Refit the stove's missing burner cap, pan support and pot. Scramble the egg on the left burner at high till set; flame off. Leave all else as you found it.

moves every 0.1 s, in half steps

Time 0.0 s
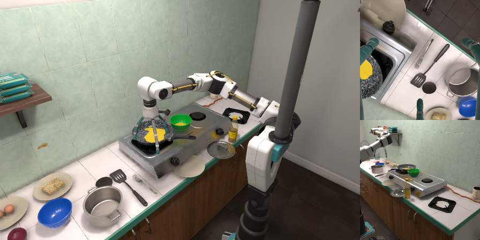C532 R461683488500600500433500426175t500404700i583548700m417548700e541625531

R500498496
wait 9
R502494498t500506500i495497500m505497500
R502492498t500512500i490494500m510494500
R500492498t500512500i490494500m510494500
Rt500511500i491495500m509495500
Rt500511500i490495500m510495500
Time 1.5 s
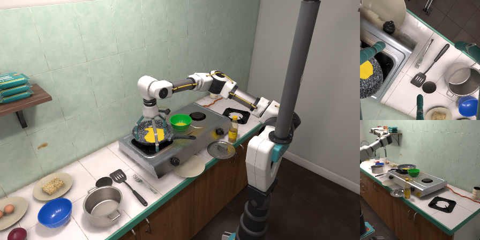C532 R461682488500600500433500426150t500419700i571541700m429541700e541624531

Rt500511500i491495500m509495500
Rt500511500i491495500m509495500
Rt500511500i491494500m509494500
Rt500511500i491494500m509494500
R502498494t500511500i490494500m510494500
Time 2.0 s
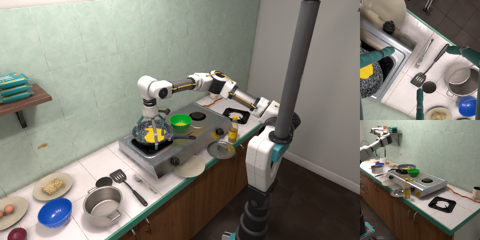C532 R461682488500600500433500426113t500438700i555532700m445532700e541624531

R502496494t500511500i490495500m510495500
Rt500511500i490495500m510495500
Rt500512500i490494500m510494500
Rt500512490i490494496m510494496
Rt500505497i491495489m509495489
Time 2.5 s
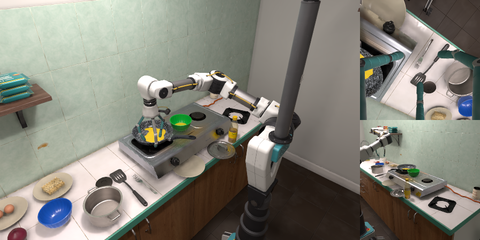C532 R461681488500600500433500426074t500459697i538522699m462522699e541624530

Rt500503492i496498493m504498493
Rt500504498i496498500m504498500
Rt500502495i500500498m500500498
R498498498502500502500
R496496500502502506500
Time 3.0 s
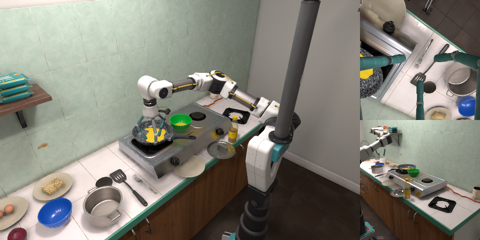C532 R461681488500600500433500426063t500462689i532519690m468519690e541624530

R492492501503502510500t500499500
R488488505503504514500
R482484507503504518500
R478480507505504522500e517488517
R474476506504504528500e523482522
